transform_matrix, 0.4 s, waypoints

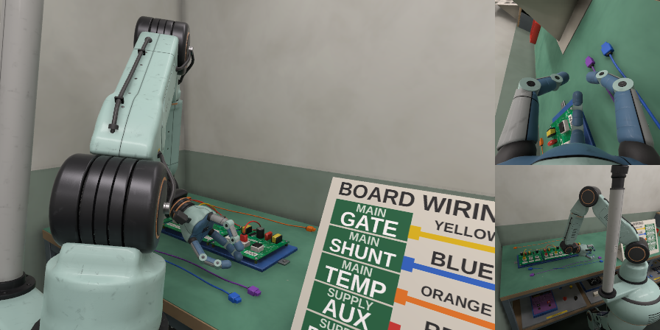R 281 71 62, 10 -89 -44, -6 44 -90, 32, tips 0 -24 146, 21 12 146, -21 12 147. Base. Camera -265 -402 401, 77 61 -19, 63 -78 1
matrix: -0.993 -0.059 0.101 0.281 -0.116 0.437 -0.892 0.071 0.009 -0.897 -0.441 0.062; gripper: 0.032; thumb: 0.000 -0.024 0.146; index: 0.021 0.012 0.146; middle: -0.021 0.012 0.147
base: 0.000 0.000 0.000

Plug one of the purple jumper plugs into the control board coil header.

matrix: -0.993 -0.058 0.100 0.280 -0.116 0.437 -0.892 0.070 0.008 -0.897 -0.441 0.049; thumb: 0.000 -0.024 0.147; middle: -0.021 0.013 0.147
